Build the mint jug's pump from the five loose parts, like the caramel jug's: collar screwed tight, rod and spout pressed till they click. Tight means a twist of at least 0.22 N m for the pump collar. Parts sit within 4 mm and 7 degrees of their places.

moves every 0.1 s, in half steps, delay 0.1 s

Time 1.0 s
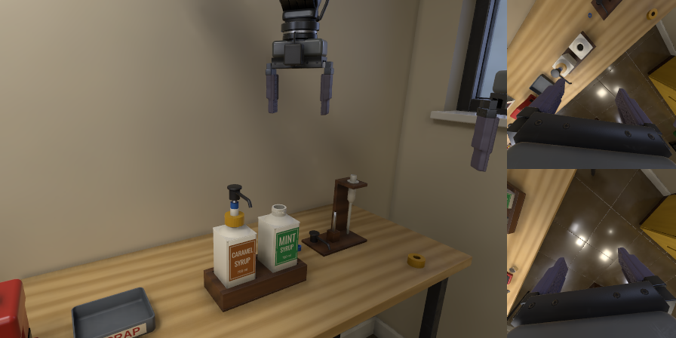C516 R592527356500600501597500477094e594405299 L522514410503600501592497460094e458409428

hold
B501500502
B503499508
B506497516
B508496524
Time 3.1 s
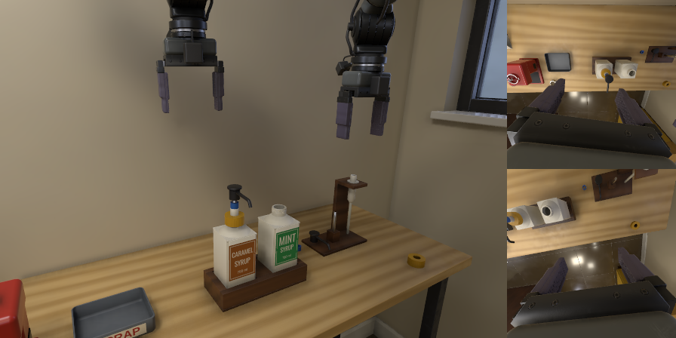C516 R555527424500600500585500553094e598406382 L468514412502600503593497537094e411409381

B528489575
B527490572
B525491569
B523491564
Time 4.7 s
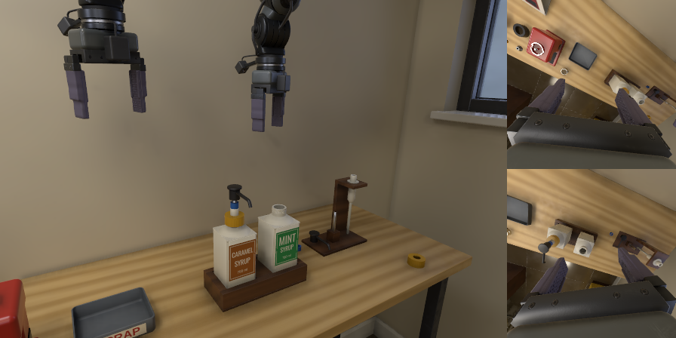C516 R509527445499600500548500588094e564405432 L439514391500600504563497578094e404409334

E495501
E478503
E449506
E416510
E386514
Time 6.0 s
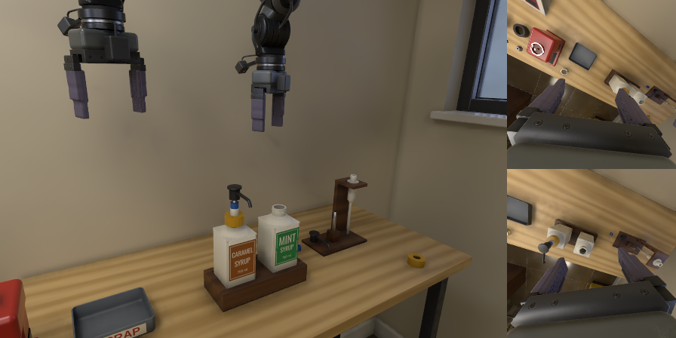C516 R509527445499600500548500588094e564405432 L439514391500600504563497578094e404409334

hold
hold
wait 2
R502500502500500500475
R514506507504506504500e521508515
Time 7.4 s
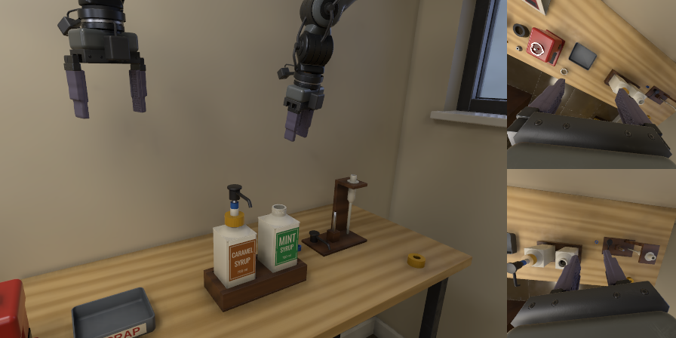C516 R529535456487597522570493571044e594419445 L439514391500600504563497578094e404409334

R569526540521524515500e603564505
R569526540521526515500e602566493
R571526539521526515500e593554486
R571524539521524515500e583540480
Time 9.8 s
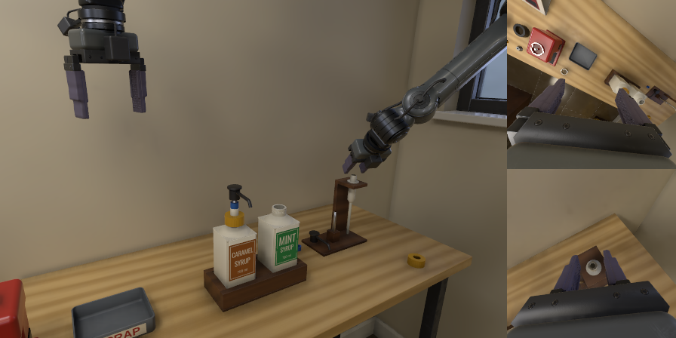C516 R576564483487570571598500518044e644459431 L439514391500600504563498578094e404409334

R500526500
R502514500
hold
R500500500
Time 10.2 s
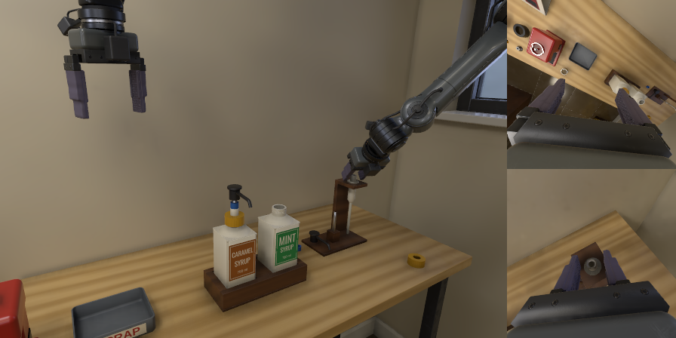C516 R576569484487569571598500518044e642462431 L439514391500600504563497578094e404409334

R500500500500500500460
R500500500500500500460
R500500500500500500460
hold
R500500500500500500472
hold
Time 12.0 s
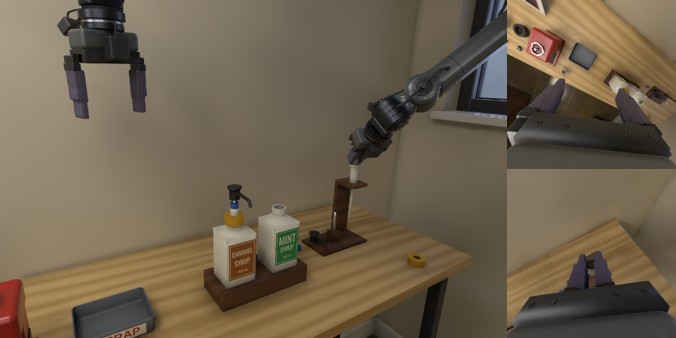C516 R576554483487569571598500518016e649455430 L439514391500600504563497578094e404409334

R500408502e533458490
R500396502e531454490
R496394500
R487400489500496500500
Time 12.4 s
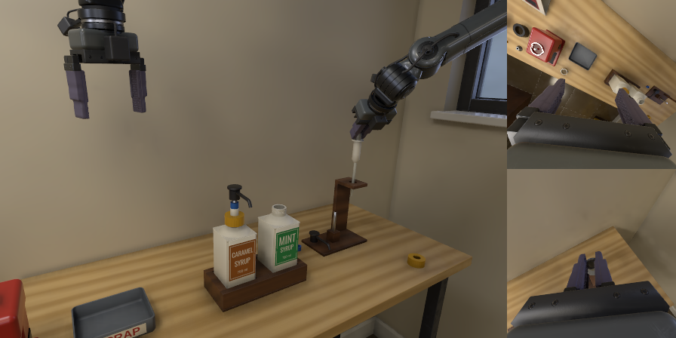C516 R576534483487569571598500519016e656446428 L439514391500600504563497578094e404409334

R472410476500492500500
R447440455500484498500
R424470437500478498500
R413490426500476500500e454504535
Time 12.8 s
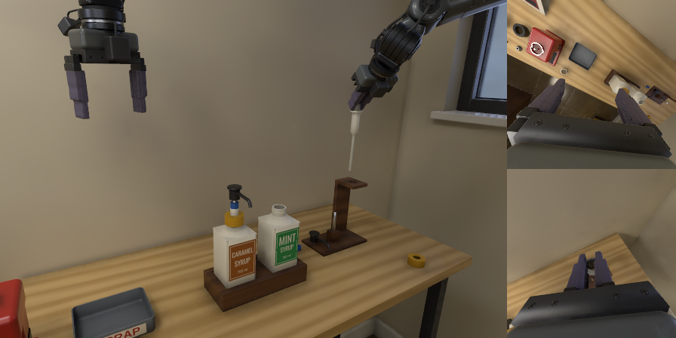C516 R570515478482569570597500526016e658441428 L439514391500600504563497578094e404409334

R413498426498474500500
R413504426498474500500
R413508424500474500500
R415512423500474500500
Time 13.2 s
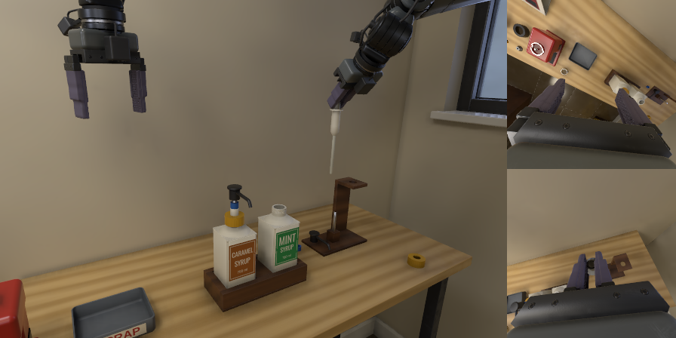C516 R551514461469570565590500544016e646443435 L439514391500600504563497578094e404409334

R415514425500474500500e429522525
R415516425500474500500e425520523
R417516425500474500500e427520519
R423516431498476502500
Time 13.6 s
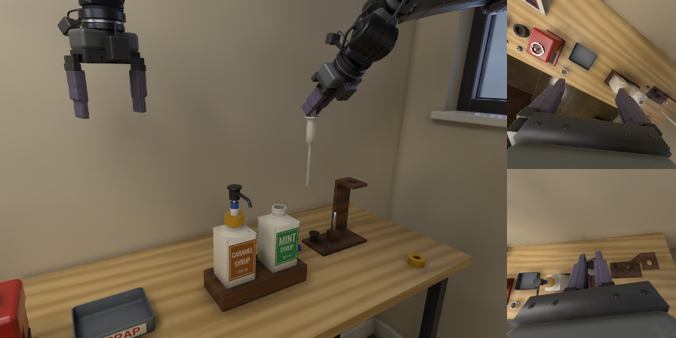C516 R532517445457569558580499561016e630448441 L439514391499600504563498578094e404409334

R434514438498480502500
R449510453500484500500
R466506468500488500500
R483504485500494500500
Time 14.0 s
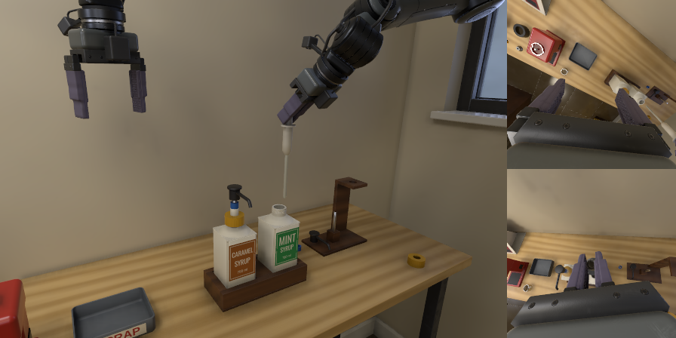C516 R517520431448569550569500572016e617453443 L439514391499600504563498578094e404409335

hold
hold
hold
R500518500
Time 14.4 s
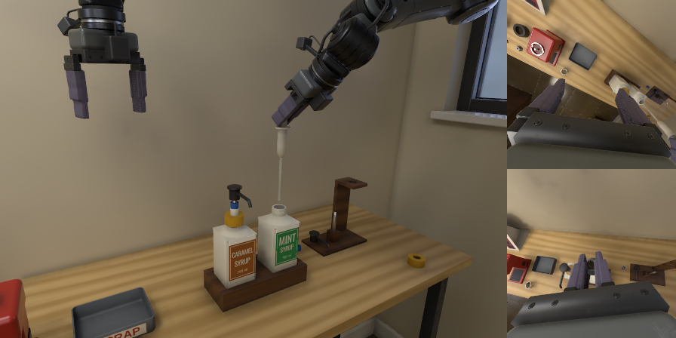C516 R515521429447569548567500574016e615453443 L439514391500600504563497578094e404409334

R498540502
R498558502
R500572500
R502582500
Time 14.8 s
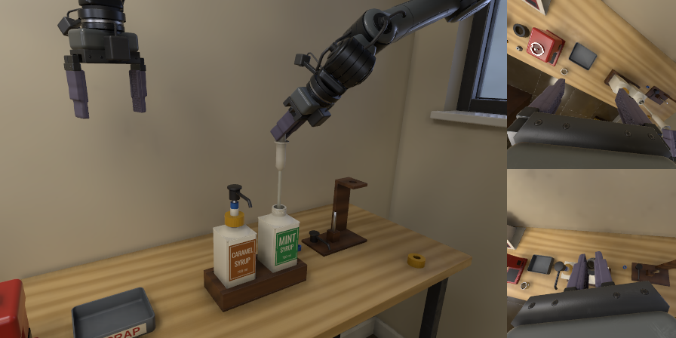C516 R514531430447570549568500574016e613451443 L439514391500600504563497578094e404409334

R502584500
R500584502e457524493
R500584500e483554483
R502582498e500570476
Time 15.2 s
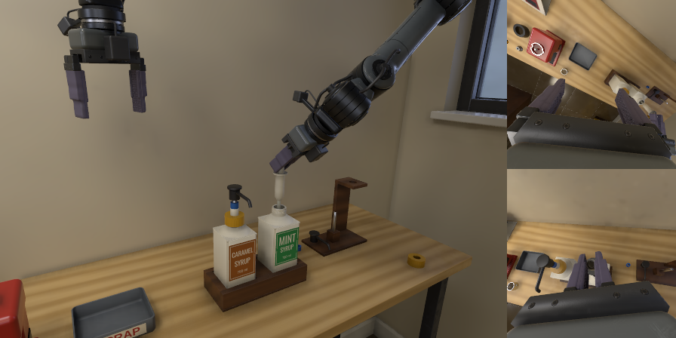C516 R514550430447569549567500574016e603453443 L439514391499600504563497578094e404409334

R502576498e506568474
R500558500e510556475
R500540498e513544479
R500528500e511532483
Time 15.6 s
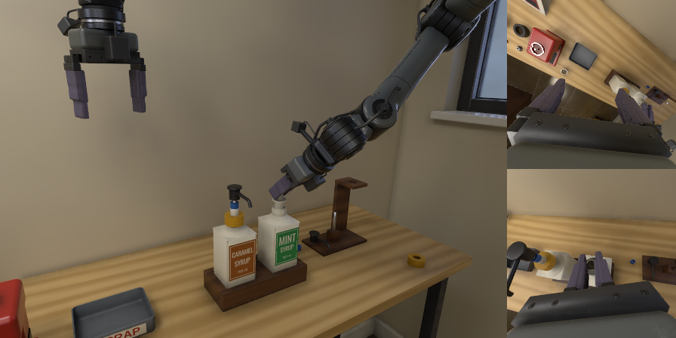C516 R514564430447569549567500574016e604467438 L439514391500600504563497578094e404409334

R500518500e507522487
R500508500
hold
hold
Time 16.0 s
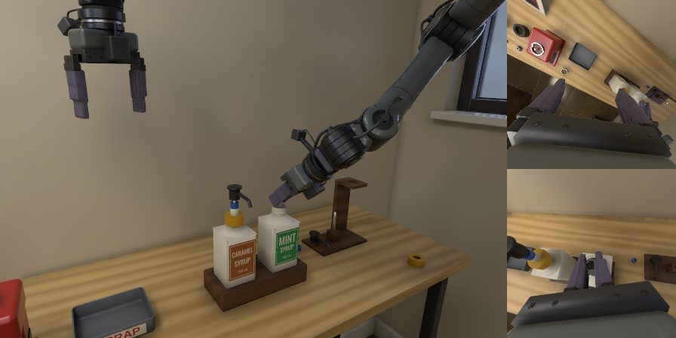C516 R514568430447569549567500574016e605472435 L439514391500600504563497578094e404409334

R500500500500500500522
hold
hold
hold
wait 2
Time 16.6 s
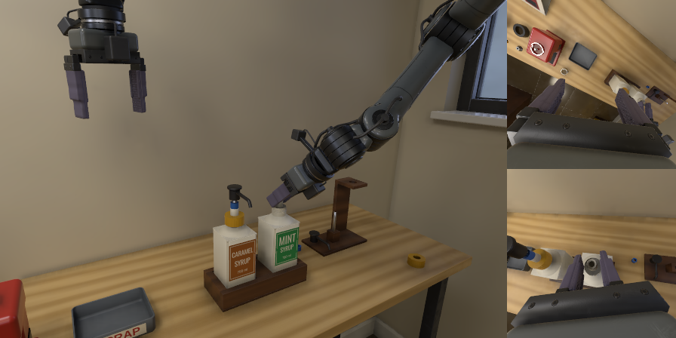C516 R514568430447569549567500574038e605472435 L439514391500600504563497578094e404409334

hold
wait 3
R509486491e520502499
R523472484500500500515e540502497
R544470499e564498498
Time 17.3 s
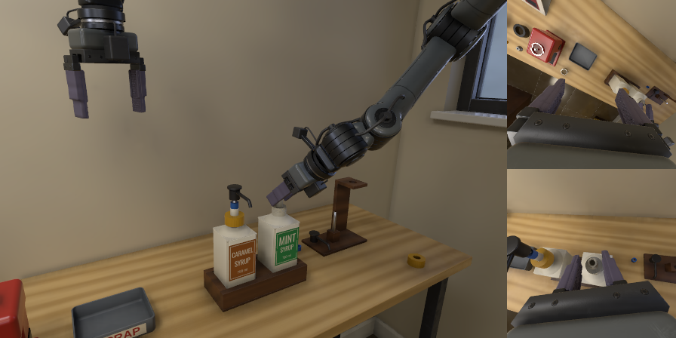C516 R516566428447570548567500574038e607473435 L439514391500600504563497578094e404409334

R557474520500498498530e588494492
R574496535498494494500e607496481
R585522540495490488500e608494473
R592540530493484482500e585482480
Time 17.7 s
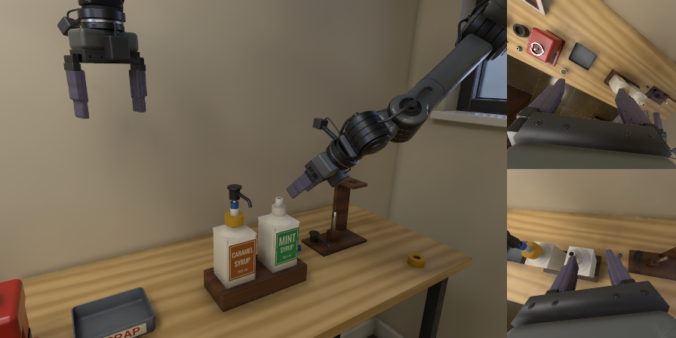C516 R530563433448572546565498576059e625472433 L439514391500600504563497578094e404409334

R595550518491480479500
R597554514488480475500
R597554510488480475500e543484487
R597554512490478475500e539488485
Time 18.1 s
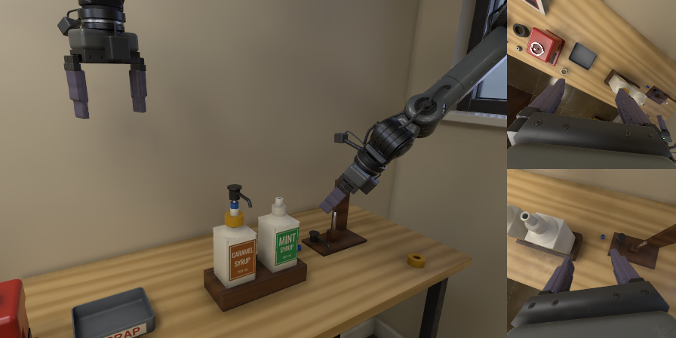C516 R551574437456583533552494585068e640467430 L439514391500600504563497578094e404409334

R599556509488478475500
R595550514488480475500e520490493
R597550512490480475500e517500489
R599554509490480475500
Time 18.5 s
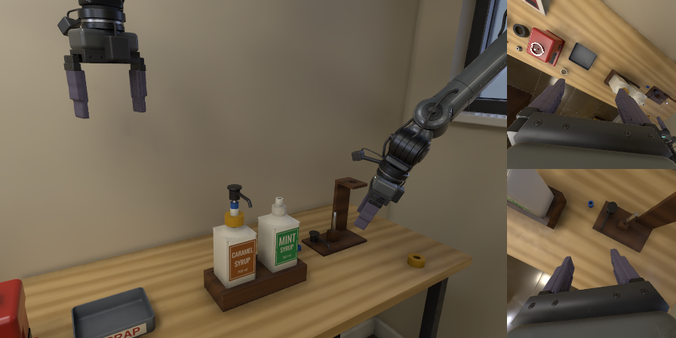C516 R573586440468593520537493593068e647465427 L439514391500600504563497578094e404409334

R599552511488478475500
R597550514488478475500e498510496
R597550512490480475500
R593548508490482477500
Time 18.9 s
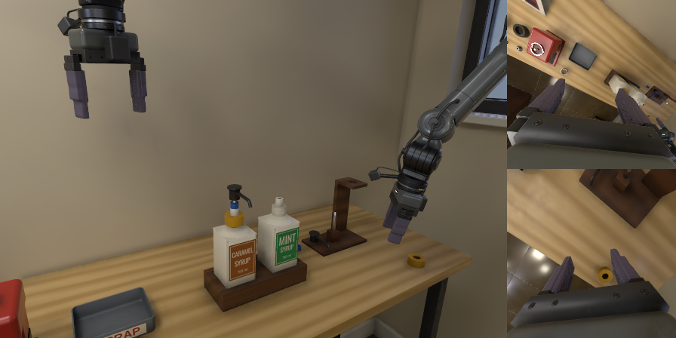C516 R595597442484598508520495598068e647465426 L439514391500600504563497578094e404409334

R581542513493482478500e484518499
R565532510493486482500e489522493
R546524503495490488500
R526512504498494494500
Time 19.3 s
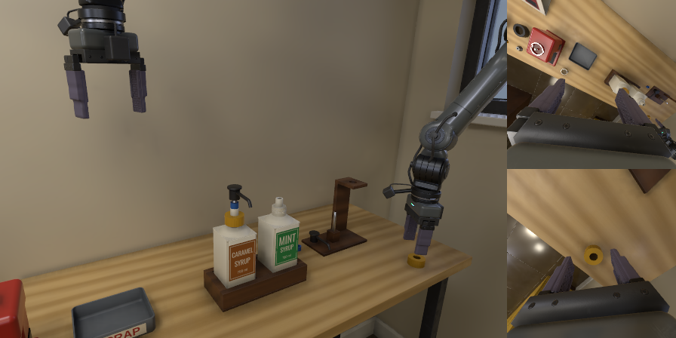C516 R611606444498600501507500600068e645470426 L439514391500600504563497578094e404409334

hold
hold
hold
R498516500
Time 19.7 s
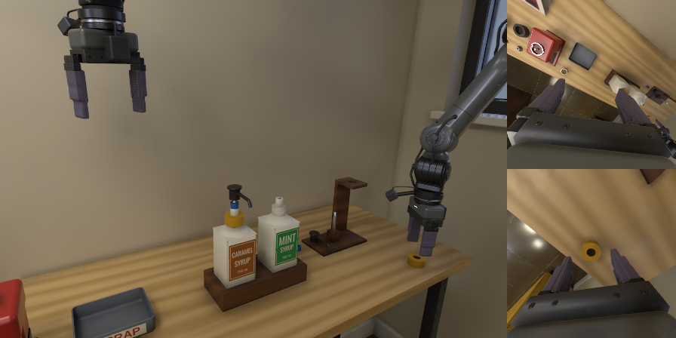C516 R614607445500600500505500600068e644471425 L439514391500600504563497578094e404409334

R498532500
R496538498
R498538498
R500532500
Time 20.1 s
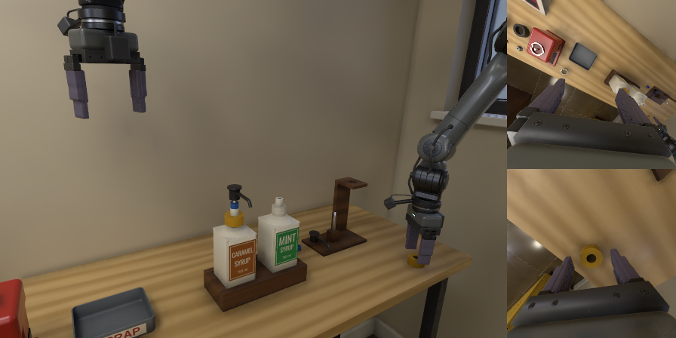C516 R613613445500600500505500600068e640475425 L439514391500600504563497578094e404409334

R498526500
R500514500
hold
hold
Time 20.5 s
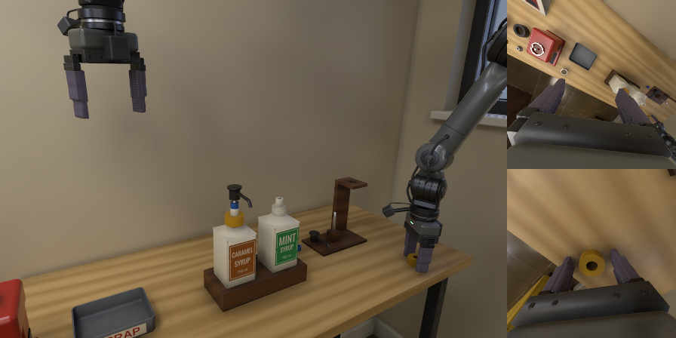C516 R613618444500600500506500600068e636480423 L439514391500600504563497578094e404409334

R500500502500500498469
hold
hold
hold
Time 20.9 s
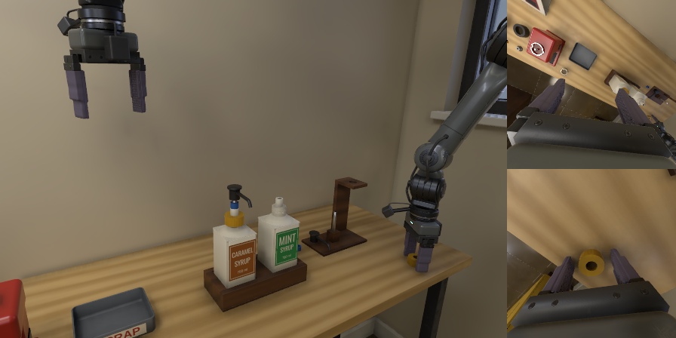C516 R613618444501600500505500600068e636480423 L439514391500600504563497578094e404409334

hold
hold
hold
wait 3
R500480500
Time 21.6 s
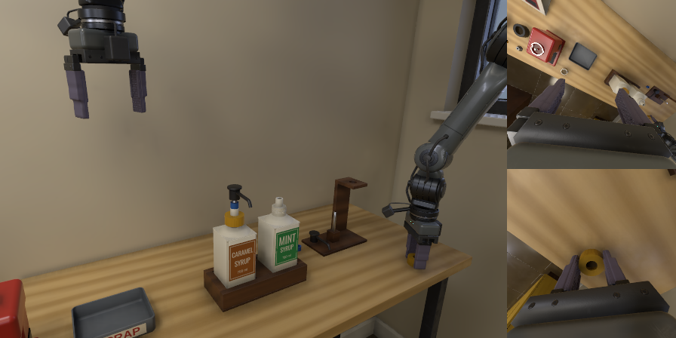C516 R613618445501600500506500600042e635480423 L439514391500600504563497578094e404409334

R498460498
R486442499500492500500
R468430494500484500500
R451422491500478500500
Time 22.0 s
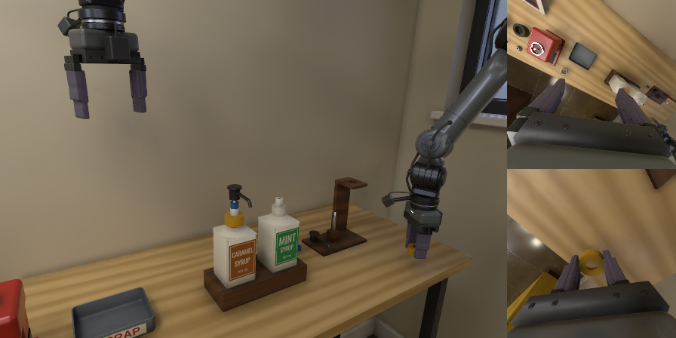C516 R610608444500600500501500600042e640473426 L439514391500600504563497578094e404409334

R443418490500472500500
R437418488498468500500
R435418488498468500500
R435420488500470500500
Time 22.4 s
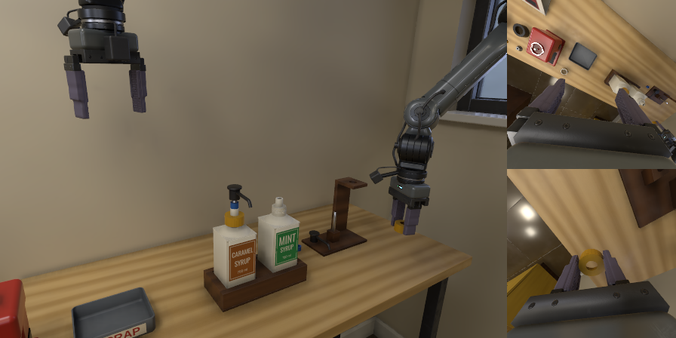C516 R597590442500600500480500598042e643462430 L439514391500600504563497578094e404409334

R433422488500470500500
R427428489498468498500
R421432487498466498500
R415438486500464500500
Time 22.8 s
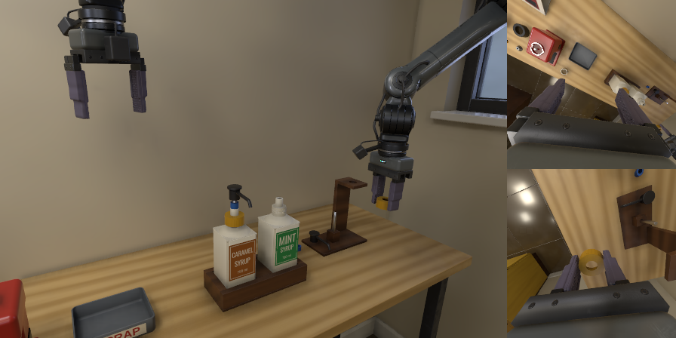C516 R582573439500600500457500590042e639454436 L439514391500600504563497578094e404409334

R413446484500464500500e430476531
R409456484500466500500
R405464484500466500500
R401476483498464500500
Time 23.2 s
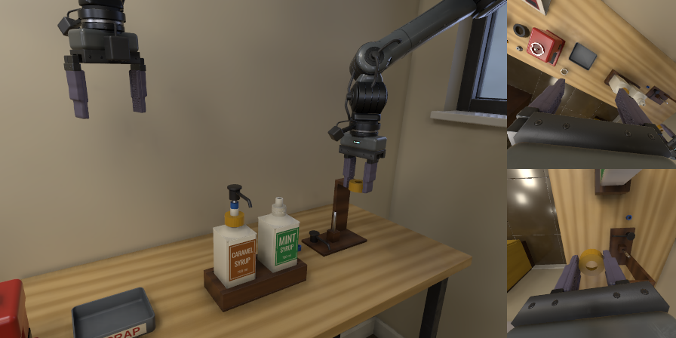C516 R562561436500600501434499575042e625449442 L439514391500600504563497578094e404409334

R399484483498464500500
R399492483500466500500
R397498483502468500500
R395500481500468500500
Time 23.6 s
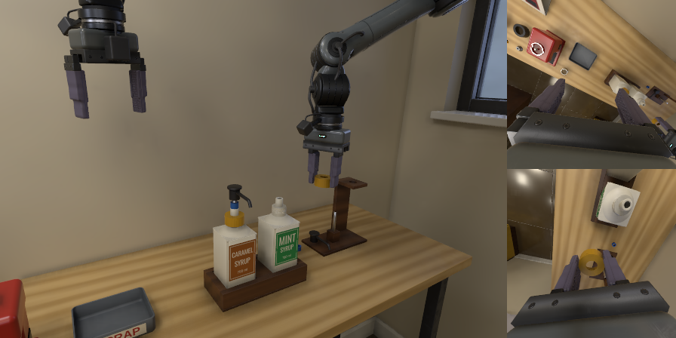C516 R540558432500600500416500555042e603449444 L439514391499600504563498578094e404409334

R399502483500468500500
R415506486500472500500
R435512488500478500500
R464524494500488502500
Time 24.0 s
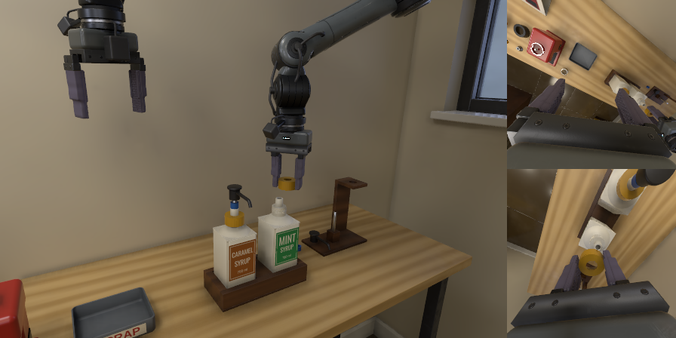C516 R519559428501600500406501535042e581450440 L439514391499600504563498578094e404409334

R488530499500496502500
R500520500
hold
hold
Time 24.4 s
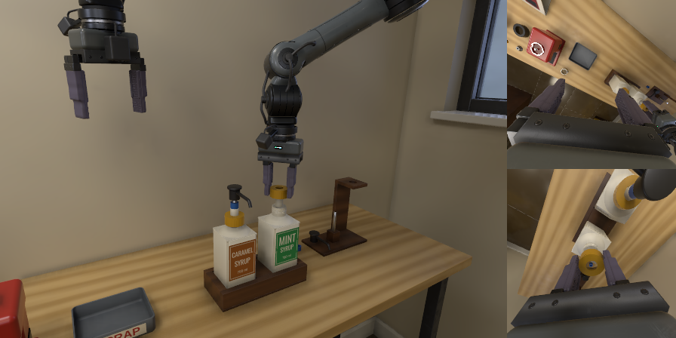C516 R516564428500600500405500531042e576453438 L439514391500600504563497578094e404409334

hold
R502510498
R504520498
R502524498
R500524500
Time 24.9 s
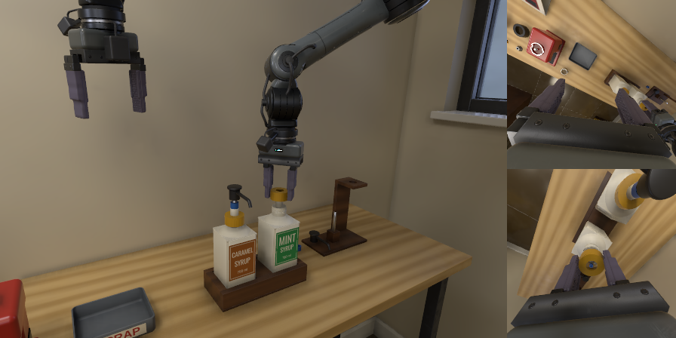C516 R516566428500600500405500531042e576455437 L439514391500600504563497578094e404409334

R500520500
R500518498
R500516498
R500514500
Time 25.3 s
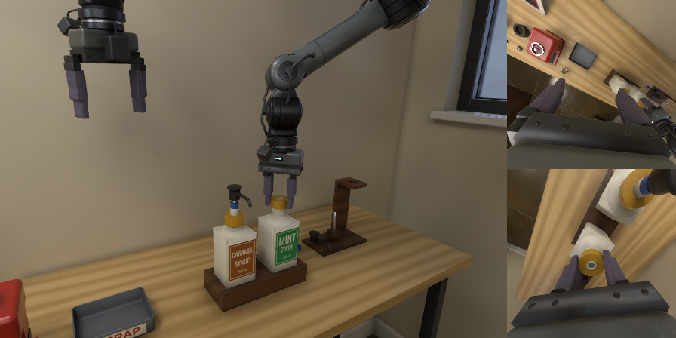C516 R516571428500600500405500531042e575457436 L439514391500600504563497578094e404409334

R500508502
hold
hold
R500502502500524500500
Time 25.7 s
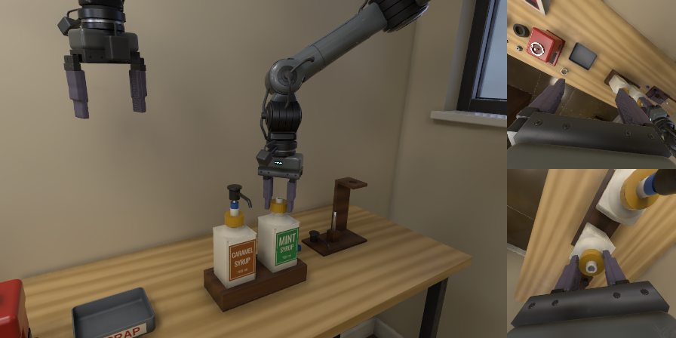C516 R516573427500600500405500531042e575459435 L439514391500600504563497578094e404409334

R498502500500554500500
R498502500502580500500
R498502500500598500500
R498502500500606500500
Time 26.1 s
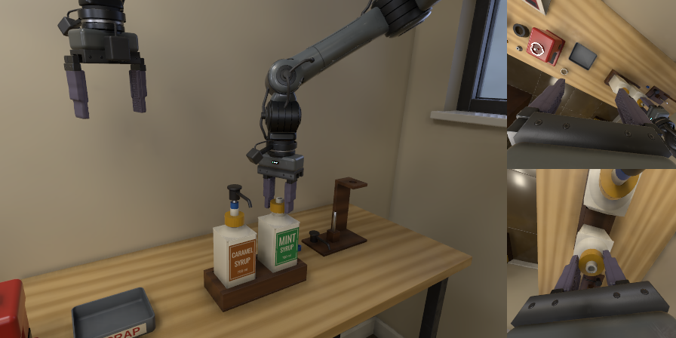C516 R516573427500600500422500563042e577462435 L439514391500600504563497578094e404409334

R498502500500606500500
R498502500500608500500
R500502500500608500500
R500502500500606500500
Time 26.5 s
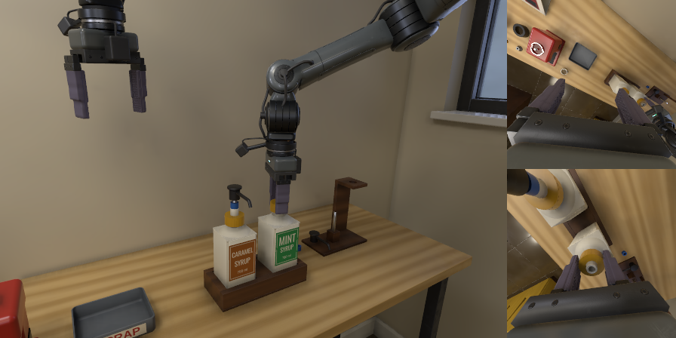C516 R516573428500600500492500600042e581469432 L439514391500600504563497578094e404409334

R500502500500608500500
R500502498500608500500
R500502498500606500500
R498502498500606500500
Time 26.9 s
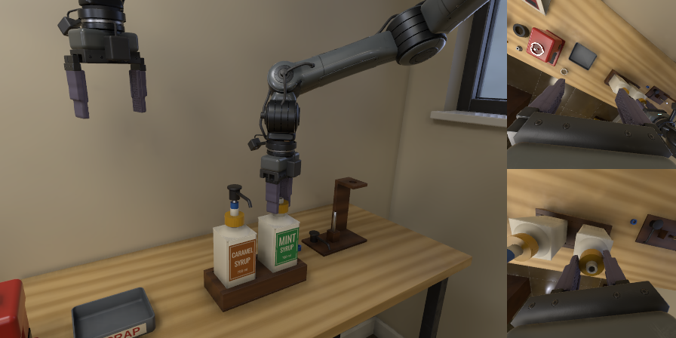C516 R516573428500600500567500574042e584476429 L439514391500600504563497578094e404409334

R498502498500608500500
R498502498500608500500
R498502498500608502500
R498502498500606502500
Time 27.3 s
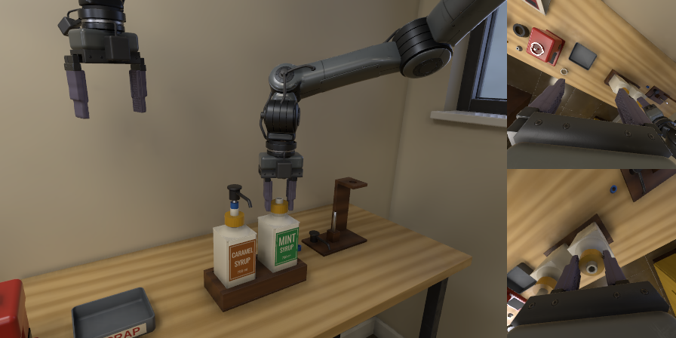C516 R516573428501600500600499502042e586483425 L439514391500600504563497578094e404409334

R498502498500606500500
R498502498500608500500
R498502500500608502500
R498502500500606502500
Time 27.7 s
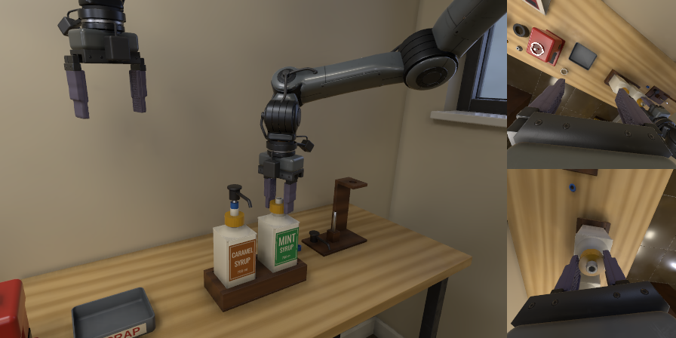C516 R517573428501600500570500428042e587488420 L439514391500600504563497578094e404409334

R496502500500608502500
R494502500500608500500
R496502500500608500500
R496502500500608502500
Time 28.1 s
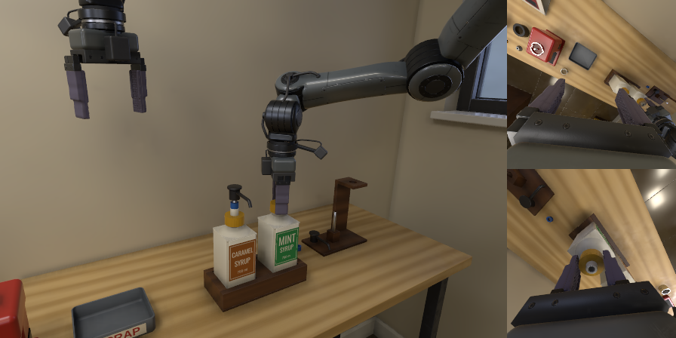C516 R517573428501600500495500400042e587493415 L439514391500600504563497578094e404409334

R496502500502606502500
R496502500502606500500
R496502500500604502500
R496502502500588502500
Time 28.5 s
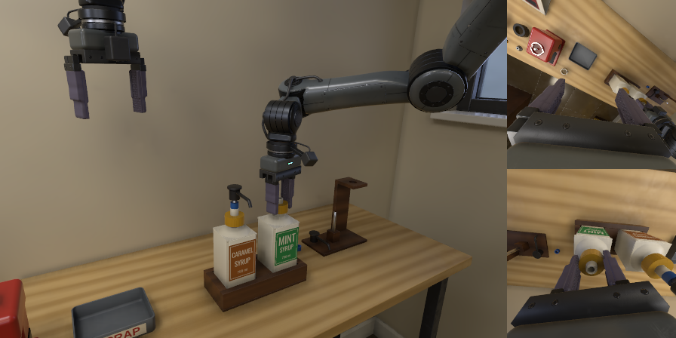C516 R517573427501600500424500435042e587498408 L439514391500600504563497578094e404409334

R496502502502566500500
R498502502500536500500
hold
R498502500
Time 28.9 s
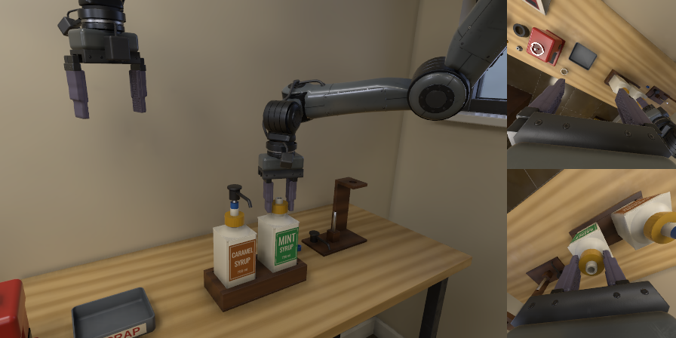C516 R516573427500600500402500479042e586501404 L439514391500600504563497578094e404409334

hold
R498502500500500500514
R498502502500500500510
hold
hold
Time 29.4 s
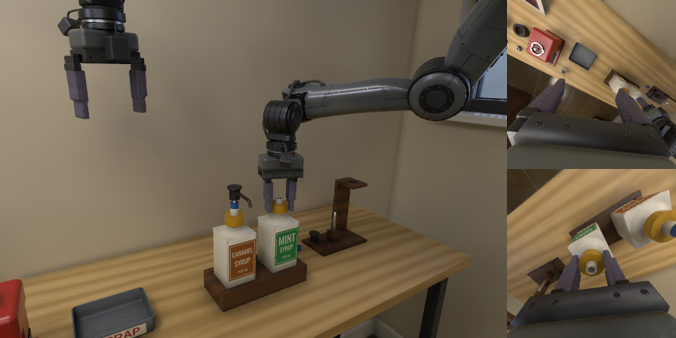C516 R516573427501600500402500480045e586501404 L439514391500600504563497578094e404409334

R500500500502496500500
R500500500500474500500
R500500500500450500500
R500498502500424500500
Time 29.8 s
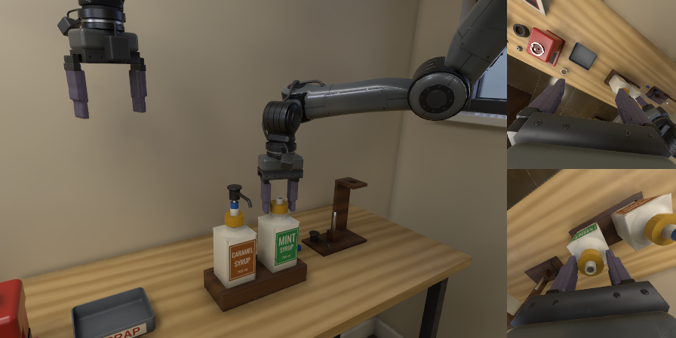C516 R516574427501600500404501471052e586501404 L439514391500600504563497578094e404409334

R500500500500404500500
R500500500500396500500
R500500500500394500500
R502500502498394500500
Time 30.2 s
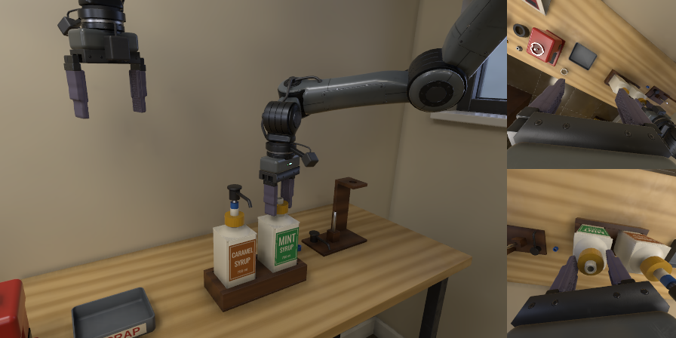C516 R516574427500600501444501417052e587497410 L439514391500600504563497578094e404409334

R500498500498394500500
R500498500500394500500
R500500500500394500500
R500500502500394500500
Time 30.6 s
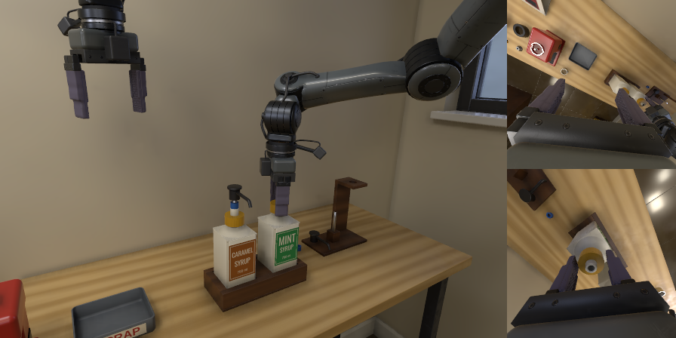C516 R516573427500600500522500402052e588492417 L439514391500600504563497578094e404409334

R498500502500394500500
R500500500500394500500
R500500498500394500500
R500500500500394500500
